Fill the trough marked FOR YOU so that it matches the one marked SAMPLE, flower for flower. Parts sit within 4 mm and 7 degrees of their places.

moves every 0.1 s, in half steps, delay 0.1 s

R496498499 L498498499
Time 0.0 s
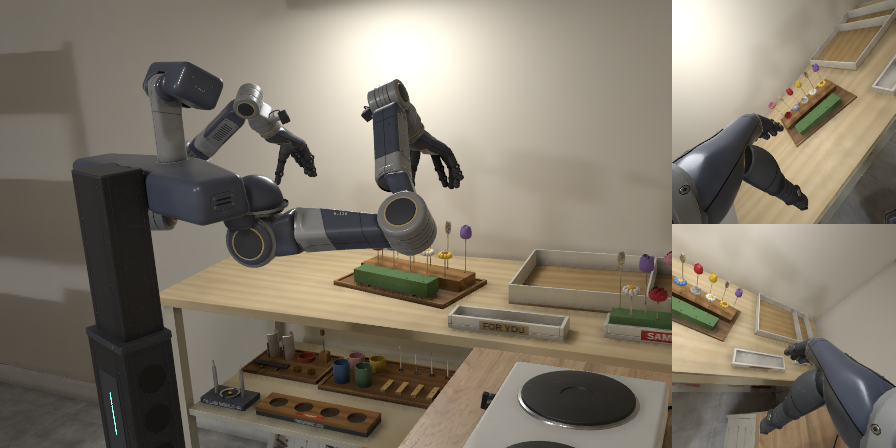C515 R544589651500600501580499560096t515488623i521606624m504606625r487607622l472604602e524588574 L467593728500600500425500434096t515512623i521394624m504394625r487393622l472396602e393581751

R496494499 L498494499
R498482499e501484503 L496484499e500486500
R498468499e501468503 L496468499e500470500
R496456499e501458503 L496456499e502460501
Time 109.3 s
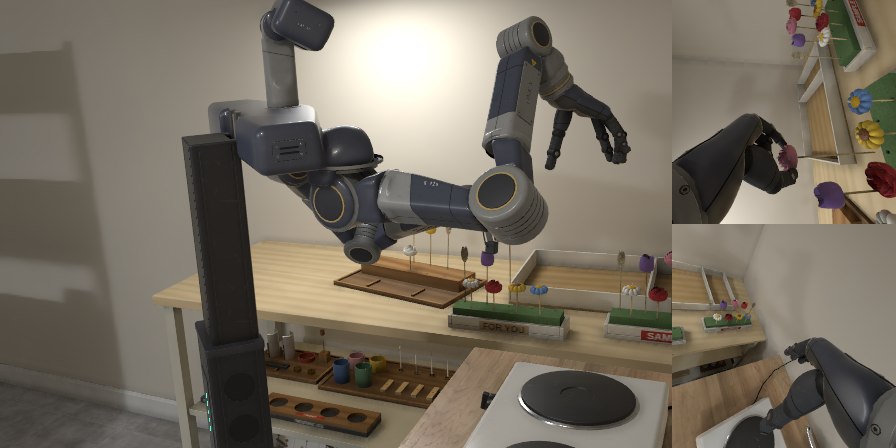C515 R601564569501600501598499521096t515488623i521606624m504606625r487607622l472604602e555567511 L595629682508565576402519495021t515478624i515428625m507455563r490457556l478459551e507628687

L494500498
hold
hold
hold
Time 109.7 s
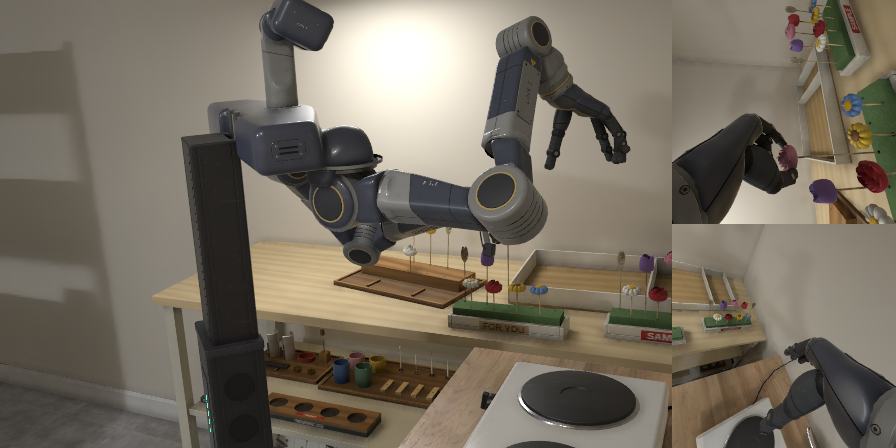C515 R601564569501600501598499521096t515488623i521606624m504606625r487607622l472604602e555567511 L594630680509565575402519495021t515478624i515428625m507455563r490457556l478459551e507628686

hold
hold
L497500503
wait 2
L499506504
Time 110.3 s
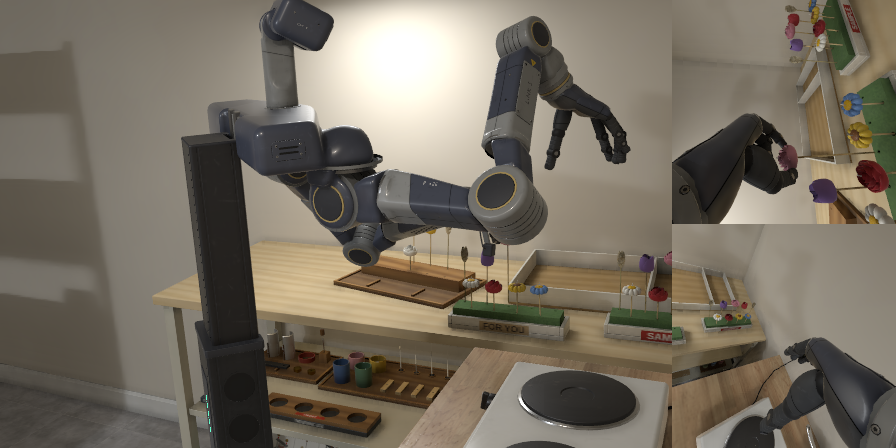C515 R601564569501600501598499521096t515488623i521606624m504606625r487607622l472604602e555567511 L594630680508565575402519495021t515478624i515428625m507455563r490457556l478459551e507628686

L499514504
L499516504
L497514503
hold
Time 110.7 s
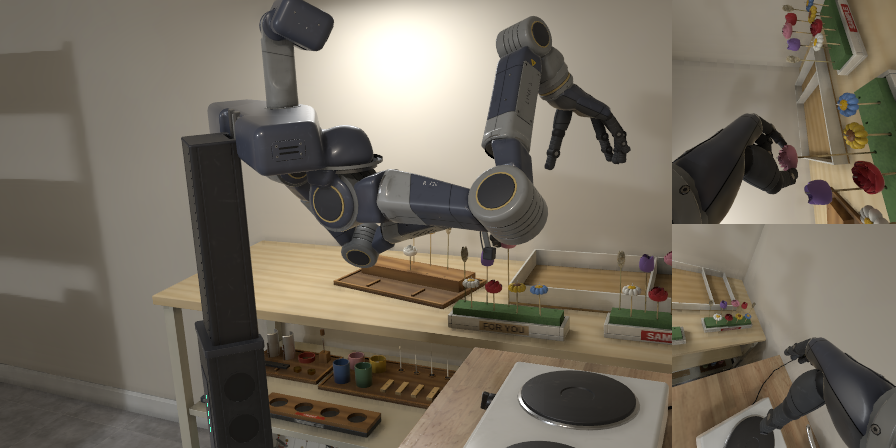C515 R601564569501600501598499521096t515488623i521606624m504606625r487607622l472604602e555567511 L594632681509565575402519495021t515478624i515428625m507455563r490457556l478459551e506629686

L497502501
hold
hold
L500508500503500499500
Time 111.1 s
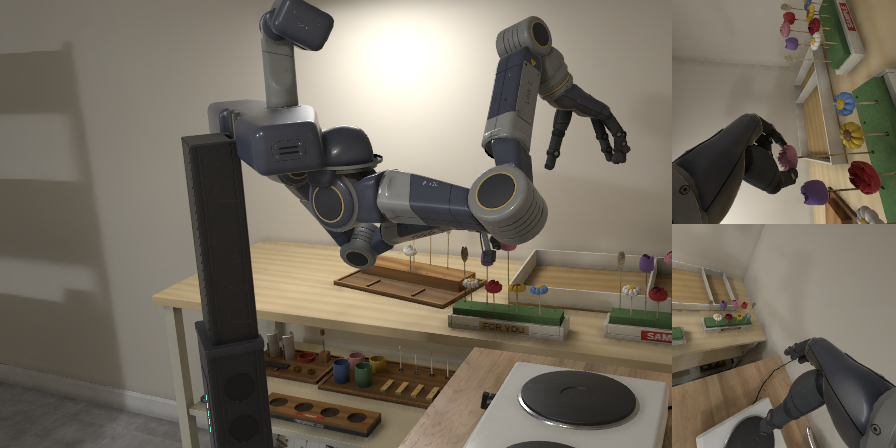C515 R601564569501600501598499521096t515488623i521606624m504606625r487607622l472604602e555567511 L594634681508565575402519495021t515478624i515428625m507455563r490457556l478459551e505630686

L502516501
L500522500
L497524501t501492499i501509498
L497518501t500497500i500503500
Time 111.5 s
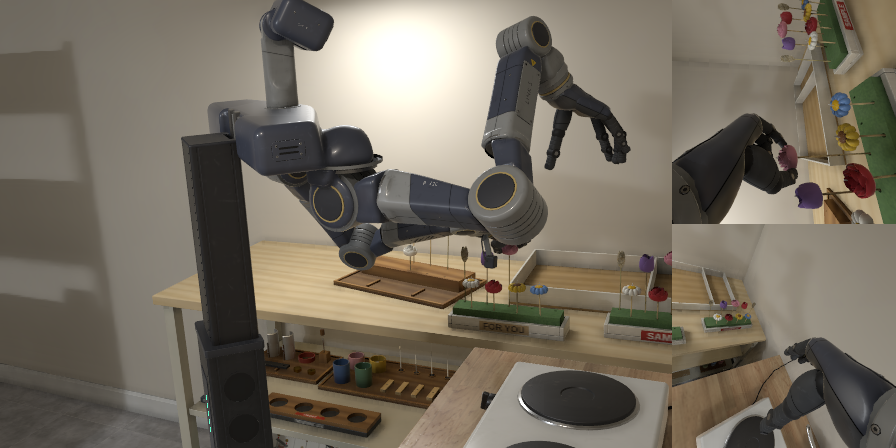C515 R601564569501600501598499521096t515488623i521606624m504606625r487607622l472604602e555567511 L595637681509564576402519495021t514478624i515428625m507455563r490457556l478459551e504631685

L497512501t500501500i500499500
Lt500502500i500497500
Lt500503500i500497500
Lt500504500i500496500
